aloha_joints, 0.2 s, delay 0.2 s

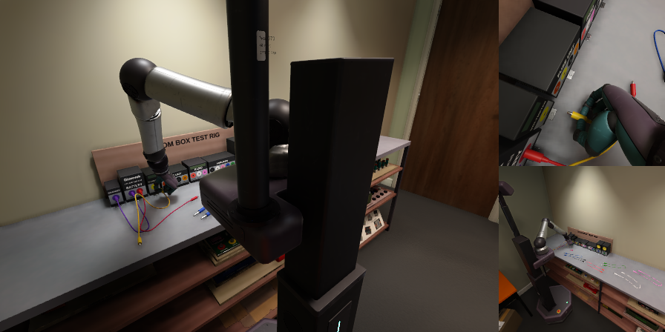R joints -40 72 -32 78 29 26 106, 638 163 28, 34 44 -83, 0 -89 -46, 0, tips 18 36 106, 19 56 108, 7 46 61, -11 44 54, -23 43 50. Torso joints 807. Base. Camera -328 346 515, 76 -52 -38, -58 -82 -3
[-0.692, 1.265, -0.550, 1.368, 0.514, 0.453, 1.859, 0.00, 0.018, 0.036, 0.106, 0.019, 0.056, 0.108, 0.007, 0.046, 0.061, -0.011, 0.044, 0.054, -0.023, 0.043, 0.050, 0.807, 0.000, 0.000, 0.000]

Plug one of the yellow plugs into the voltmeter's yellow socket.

[-0.688, 1.282, -0.560, 1.315, 0.510, 0.498, 1.873, 0.00, 0.020, 0.049, 0.098, 0.022, 0.042, 0.099, 0.006, 0.046, 0.062, -0.011, 0.044, 0.055, -0.022, 0.042, 0.051, 0.807, 0.000, 0.000, 0.000]
